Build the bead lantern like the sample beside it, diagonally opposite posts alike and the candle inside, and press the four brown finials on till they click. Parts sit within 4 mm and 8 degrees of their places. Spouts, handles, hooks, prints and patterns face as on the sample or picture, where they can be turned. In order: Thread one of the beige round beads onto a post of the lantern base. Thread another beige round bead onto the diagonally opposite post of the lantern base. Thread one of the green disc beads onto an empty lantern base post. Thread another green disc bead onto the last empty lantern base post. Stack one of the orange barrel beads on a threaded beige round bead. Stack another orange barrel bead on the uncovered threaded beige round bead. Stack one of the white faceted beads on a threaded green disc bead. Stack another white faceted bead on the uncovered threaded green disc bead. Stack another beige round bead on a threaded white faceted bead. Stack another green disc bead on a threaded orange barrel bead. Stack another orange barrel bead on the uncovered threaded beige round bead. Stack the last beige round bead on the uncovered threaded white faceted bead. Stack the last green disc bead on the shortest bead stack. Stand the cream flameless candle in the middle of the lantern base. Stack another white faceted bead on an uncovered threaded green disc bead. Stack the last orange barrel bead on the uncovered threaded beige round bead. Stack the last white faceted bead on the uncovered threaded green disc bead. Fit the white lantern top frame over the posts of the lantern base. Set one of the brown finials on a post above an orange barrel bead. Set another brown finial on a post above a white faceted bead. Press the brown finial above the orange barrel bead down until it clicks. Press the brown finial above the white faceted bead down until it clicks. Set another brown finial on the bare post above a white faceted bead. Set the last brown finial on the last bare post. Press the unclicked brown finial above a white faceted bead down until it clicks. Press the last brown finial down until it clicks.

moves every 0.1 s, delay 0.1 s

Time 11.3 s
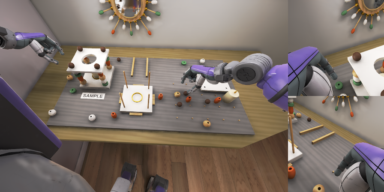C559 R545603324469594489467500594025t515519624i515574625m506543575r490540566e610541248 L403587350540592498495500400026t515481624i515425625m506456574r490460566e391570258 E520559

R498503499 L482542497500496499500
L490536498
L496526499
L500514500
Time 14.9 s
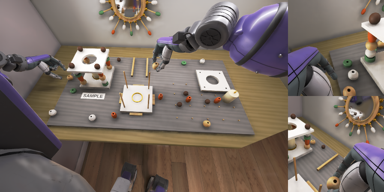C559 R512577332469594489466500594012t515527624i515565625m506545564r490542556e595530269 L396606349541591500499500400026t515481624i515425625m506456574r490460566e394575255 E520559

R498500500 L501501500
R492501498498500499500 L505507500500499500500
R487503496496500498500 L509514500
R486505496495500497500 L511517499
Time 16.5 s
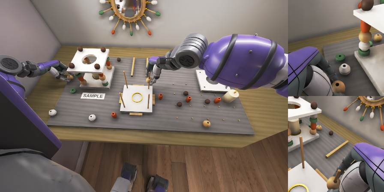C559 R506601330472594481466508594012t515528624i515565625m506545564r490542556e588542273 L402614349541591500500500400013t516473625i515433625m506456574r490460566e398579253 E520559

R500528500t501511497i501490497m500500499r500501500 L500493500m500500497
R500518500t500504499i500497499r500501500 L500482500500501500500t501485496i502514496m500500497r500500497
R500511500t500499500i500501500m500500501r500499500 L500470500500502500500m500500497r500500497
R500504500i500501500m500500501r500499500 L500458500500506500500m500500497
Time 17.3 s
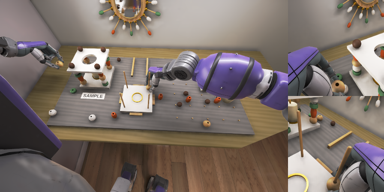C559 R506609331472594482466508594018t515524624i515569625m506545564r490542556e587547272 L404585348539592492480500402012t516471624i516434625m506456567r490459559e389567260 E520559

R518485506500502500500m500499507r500499506 L530461489500516499500m500500497r500499498
R528482513501507501500m500499507r500499506 L538470486500516500500
R537482519502512502500m500500505r500499505 L545478483500517500500m500499498r500499498
R542486524502515502500m500500502r500499504 L549485481499517499500
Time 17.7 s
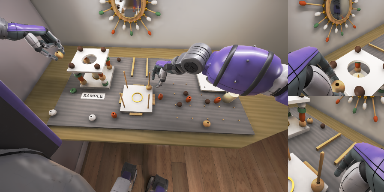C559 R518602336469594486476506597023t515520624i515573625m506543572r490541563e593543269 L420571342536592483457500410012t516471624i516434625m506456564r490458557e387563264 E520559

R541492527502515502500m500500502 L549492481499516499500
R539497530502515502500e506496496 L550497481500517499500
R539500531502516502500 L551499480500517499500
R539503532502517502500 L552501480500517499500
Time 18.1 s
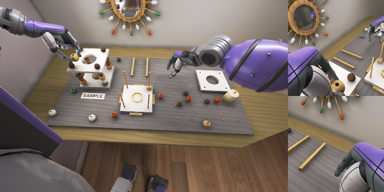C559 R535600349464593496498503600023t515520624i515573625m506543574r490540566e596541266 L441569333531592474436500423012t516471624i516434625m506455563r490458556e388562267 E520559

R538506532502516502500 L550502480500516499500
R536508533502516501500 L549503478500516499500
R536509534502516501500 L549506476500516499500
R535510533502515502500 L546510473500514499500
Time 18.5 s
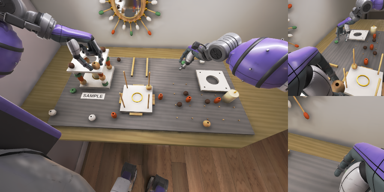C559 R550602363462592507521501598023t515520624i515573625m506543574r490540566e594543268 L461570323523592467420499441012t516471624i516434625m506455563r490458556e389560273 E520559

R533511532502513502500 L542513471500511499500
R527508526502509500500 L530514475500506499500
R519505519 L519513481500502499500e506513496
R509503510 L509509489
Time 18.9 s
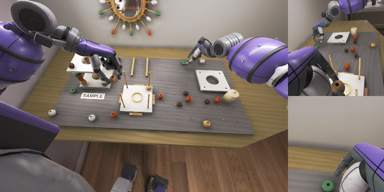C559 R563606375462591514534500594023t515520624i515573625m506543574r490540566e587546273 L475576311520592465414500450012t516471624i516434625m506455563r490458556e391563275 E520559

R503502503500500500500 L503503496
hold
hold
R495508502 L503502494499500501500
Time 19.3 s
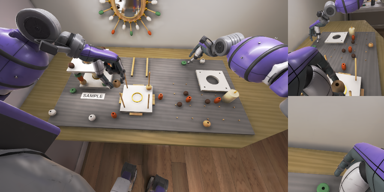C559 R563606375462591514534500594023t515520624i515573625m506543574r490540566e586546273 L475577311520591465414500449012t516471624i516434625m506455563r490458556e392564274 E520559

R492515503 L506503487498500502500
R491518503 L506504487498500503500
R492515503t500503500i500497500 L505504490498500503500
R494512502t500505500i500495500 L503504495499500502500
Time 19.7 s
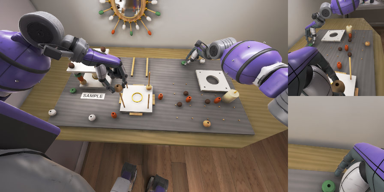C559 R560613376462591514534500594023t515520624i515573625m506543574r490540566e581549275 L477578306517591463414495450012t516471624i516434625m506455563r490458556e392563274 E520559

R496507502i500495500 L501504498
Rt500504500i500495500 L500505500
R499501500t500504500i500495500 L500508500
Rt500504500i500495500 L500511500
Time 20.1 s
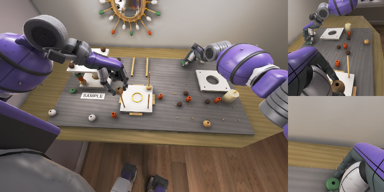C559 R558614377462591514534500594014t515526624i515567626m506543574r490540566e579550276 L478581306516591462414495450012t516471624i516434625m506455563r490458556e392564274 E520559

Rt500504500i500494500 L500515500
Rt500504499i500495499 L500526500
Rt501509498i502490497m500500497r500501498 L500535500
R500498500t501511497i502490496r500500497 L500540500
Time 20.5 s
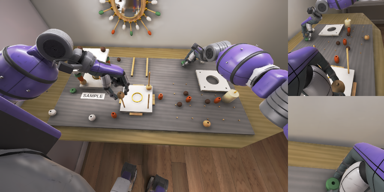C559 R559614377462591514534500594013t515526624i515565626m506543573r490540565e579550276 L478591306516591462414495450012t516471624i516434625m506455563r490458556e392568269 E520559

R499494499t500509498i501492498m500500497 L500541500
R495486494t500506499i500496499m500500497r500500497 L500536500
R490479486500498500500m500500497r500500497 L500528499t501489497i501510497r500499500
R483475474500494500500i501494498m500500497 L500518500t500496499i500504499r500499500
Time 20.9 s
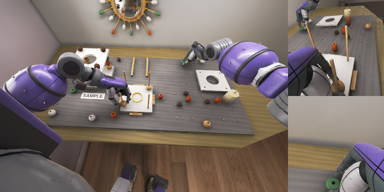C559 R556609374462592514533500594013t515526624i515565625m507543569r490540561e585547273 L478606305516591462414495450012t516472624i515434625m506455563r490457556e394572263 E520559

R477476464500490500500t501508498i501492498m500500497r500500497 L500511500t500501500i500499500r500501500
R473478460500488501500t501509498i501491498m500500497 Lt500501500i500499500r500501500
R471479459499486501500t501511497i501490497m500500497r500501497 Lt500502500i500498500
R471480459499485500500t502512497i502488497 L500497501t500502500i500498500
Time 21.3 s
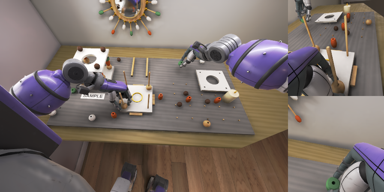C559 R545599358460591508517499598012t515527624i515565625m507543565r490541558e597543265 L478609306516591462414495450015t515474625i515432625m506455563r490458556e394573263 E520559

R471481458499485500500t501513496i502487496m500501498 L499494503t500507500i500494500m500500502r500500502
R470482457499486501500r500501499e514488488 L497486506i500495500m500501505r500501505
R471482459499486501500 L495476509501498501500i500497500m500500506r500502506
R471483459499485500500m500501499r500501499 L494465514501496501500m500500506r500502506e496490512
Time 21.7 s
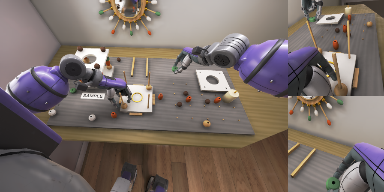C559 R533591340460591499497500600012t515527624i515565625m507544564r490542557e603538259 L476603308516592463414495449024t515480625i515427625m506456567r490459560e393571265 E520559

R470483458500485500500 L492456518501494500500m500500506r500501505
R470483458500486500500 L491452520501493500500m500501505r500500504
R470482458499486501500 L489453520501492500500m500500502
R471482459499487501500 L483460524501491500500m500500501
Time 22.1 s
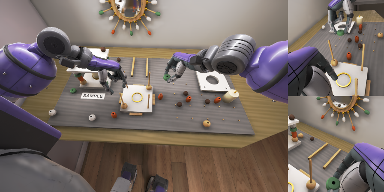C559 R521584322461592491477499597013t515527624i515565625m507545563r490542556e606535257 L473584316520592467420495440024t515480625i515427625m506456573r490460565e391564272 E520559

R472483460499489500500 L475468529502491501500m500500501
R476486467499493500500 L467479533502492501500
R483490477 L462489533502492500500
R491495488500498500500 L460496533501491500500e498499497
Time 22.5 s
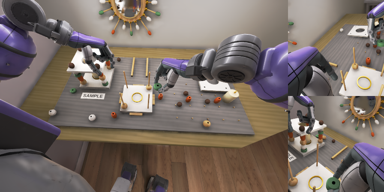C559 R511578308462591487467500594013t515527624i515565625m507545563r490542556e606534257 L460574329523593472428497431024t515480625i515427625m506456574r490460566e389558274 E520559

R497498495500499500500t502511498i502489497r500501500 L458499533501491501500
Rt501506499i501494499 L459500534502492501500
Rt501505499i501495499m500500501 L459500533502492501500
R500500501r500500501 L458500533502491501500
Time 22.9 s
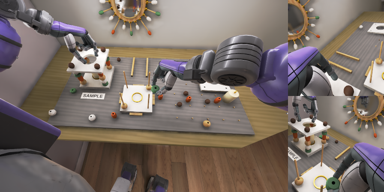C559 R510578306462592486466500594014t515527624i515565625m507545563r490543556e606534257 L443574344526594476437498422024t515480625i515427625m506456574r490460566e388557274 E520559

Rm500499502r500499501 L458500533502491501500
L459500534502492501500
L460501533502493501500
L459501533502495501500
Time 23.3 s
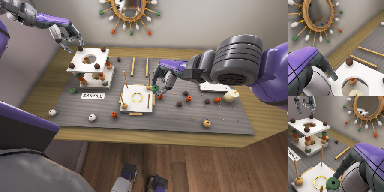C559 R510578306462592486466500594013t515527624i515566625m507544565r490542557e606534258 L425574358528594482447499415024t515480625i515427625m506456574r490460566e388552278 E520559

L460502533501497501500
L464509531501498501500
L469520527
L479535518
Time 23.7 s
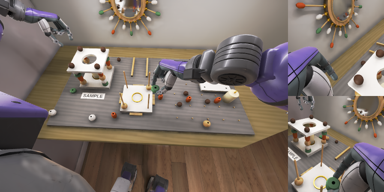C559 R510578306462592486466500594013t515527624i515566625m507544565r490542557e605534258 L409578371529594483450500413024t515480625i515427625m506456574r490460566e392548289 E520559

L489546510
L495553505500500501500
L499551502
L500540500
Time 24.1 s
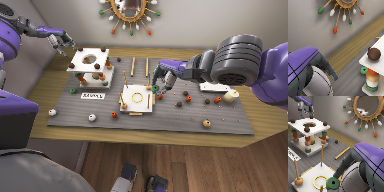C559 R510578306462592486466500594013t515527624i515566625m507544565r490542557e606534257 L406598374529594483450500413024t515480625i515427625m506456574r490460566e398554292 E520559

L500530499
L500515500
L500506500
hold
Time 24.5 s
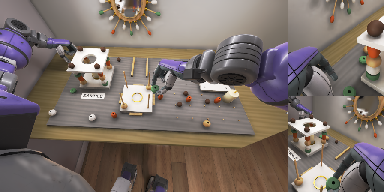C559 R510578306462592486466500594013t515527624i515566625m507544565r490542557e606534258 L406606374528595484450500413024t515480625i515427625m506456574r490460566e400557293 E520559

hold
hold
Le495494499
Le492489499
L500499501e492488499
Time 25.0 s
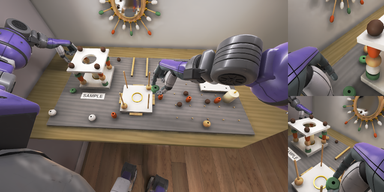C559 R510578306462591486466500594013t515527624i515566625m507544565r490542557e606534258 L406606374528595483450500414024t515480625i515427625m506456574r490460566e399555292 E520559

Re500496500 Le493488499
Le493488499
Le494487500
Le496489500
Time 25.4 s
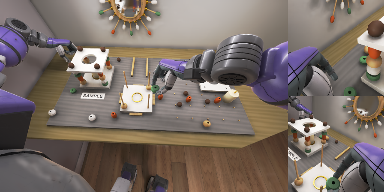C559 R510577306462591486466500594013t515527624i515566625m507544565r490542557e606532258 L406606374528595483450500413024t515480625i515427625m506456574r490460566e396549292 E520559

Le496488501
Le497489501
Le497489501
hold
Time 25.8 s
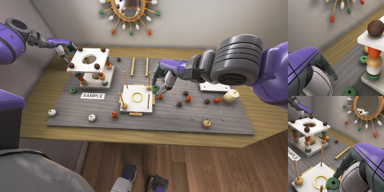C559 R510577306462591486466500594013t515527624i515566625m507544565r490542557e606532258 L406606374528595484450500413024t515480625i515427625m506456574r490460566e394545293 E520559

Le499492501
hold
hold
hold
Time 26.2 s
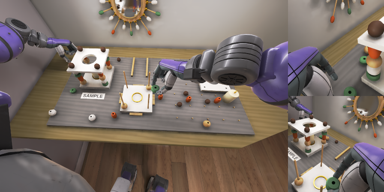C559 R510578306462591486466500594013t515527624i515566625m507544565r490542557e606533258 L406606374528595484450500413024t515480625i515427625m506456574r490460566e394543293 E520559

hold
R493501497 L501500499500505500500
R487503494 L502500500500510500500
R487504495501500500500 L502500501500512500500
R490504496 L503500500500511500500
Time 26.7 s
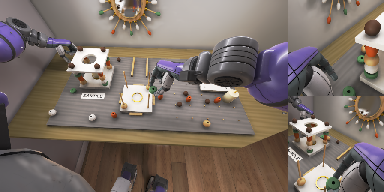C559 R507578305462592486466500594013t515527624i515566625m507544565r490542557e604534260 L406606374527595481442500418024t515480625i515427625m506456574r490460566e399544298 E520559

R495504498 L502500499500507500500
R498504499
R500506500
R500508500 L500500500
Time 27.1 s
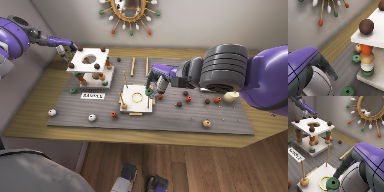C559 R505580304462592487466499594013t515527624i515566625m507544565r490542557e603536261 L407606373525595479435500424024t515480625i515427625m506456574r490460566e402545301 E520559

R500511500
R500515500
R500525500
R500535500
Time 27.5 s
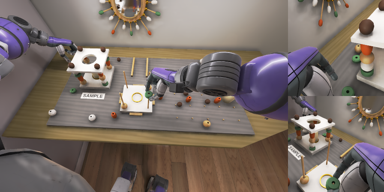C559 R505586304462592487466499594013t515527624i515566625m507544565r490542557e602541260 L407606374525595479435500424024t515480625i515427625m506456574r490460566e402545301 E520559

R500541500
R500542500
R500536499
R500527499t500504499i500496499r500500501e497513497
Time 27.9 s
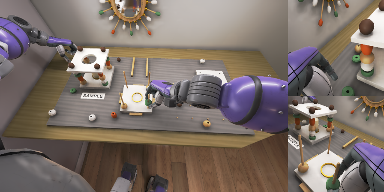C559 R505603304462592487466499594013t515527624i515566625m507544565r490542557e600551257 L407606373525595479436500424024t515480625i515427625m506456574r490460566e402545301 E520559

R500519500t500501500i500499500r500500501
R500511500t500499500i500501500r500500499
R500504500t500499500i500501500r500500499
Rt500498500i500502500
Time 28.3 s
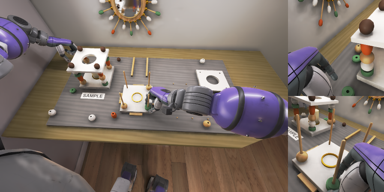C559 R505610304462592487466499594015t515525624i515567626m507544565r490542557e600553257 L407606373525595479436500424024t515480625i515427625m506456574r490460566e402544301 E520559

Rt500497500i500502500
Rt500495500i500506500m500500501r500500502
Rt500496500m500499505r500499505
Rm500500506r500499505
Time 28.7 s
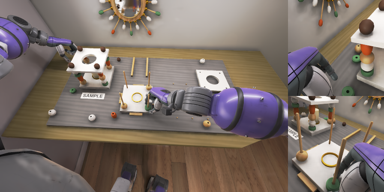C559 R505610304462592487466499594021t515522624i515571626m507544565r490542558e600553257 L407606373525595479436500424024t515480625i515427625m506456574r490460566e402544301 E520559

R501499500m500500506r500499505
R501497501m500500505r500499505
R505493502500500499500t500503500i500497499
R513488505500501498500t501507499i501492499m500500501r500500501
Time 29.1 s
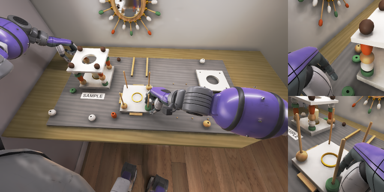C559 R505609304462592487466499594023t515520624i515573626m507543573r490540565e600552257 L407606373525595479436500424024t515480625i515427625m506456574r490460566e402544301 E520559

R522484507500504496500t500501500i500499500m499500501r500500501
R529482509499508492500t500505499i500495499m499500500r500500499
R531484508499510488500t499498501i499503501m500500501r500500501
R531488507499511486500t500498501
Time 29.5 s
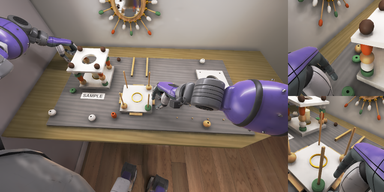C559 R515602307469595489474502596016t515525624i516568625m506543574r490540565e604545255 L407606373525595479436500424024t515480625i515427625m506456574r490460566e401544301 E520559

R531492506498512486500t500497501
R532494506498513486500
R531496506499512486500
R532497506499512486500
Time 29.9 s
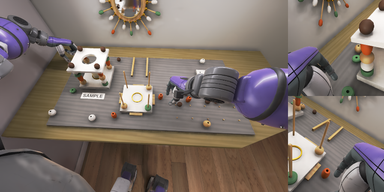C559 R529599310487599491492508599020t515522625i515571626m507543574r490541566e605539256 L407606373525595479436500424024t515480625i515427625m506456574r490460566e402544301 E520559

R531499505498512487500
R531501505498512486500
R531502504498511486500e497491506
R532502504499512486500
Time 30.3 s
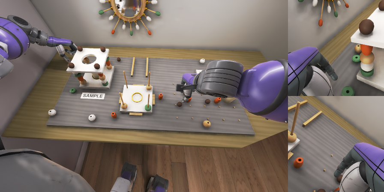C559 R544599312505599489512510599020t515522625i515571626m507543574r490541566e605536258 L407606373525595479436500424024t515480625i515427625m506456574r490460566e402544301 E520559

R531503504499512486500
R531505504499512486500
R531505505498511486500
R531505504498511486500
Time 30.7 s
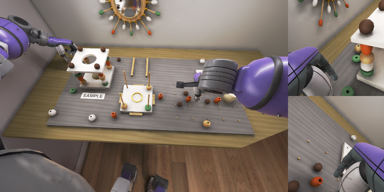C559 R558601314523596485531507595020t515522625i515571626m507543574r490541566e603535260 L407606373525595479436500424024t515480625i515427625m506456574r490460566e402545301 E520559

R533506504499512486500
R536507504499512487500
R536506504499509489500
R530505503499505493500
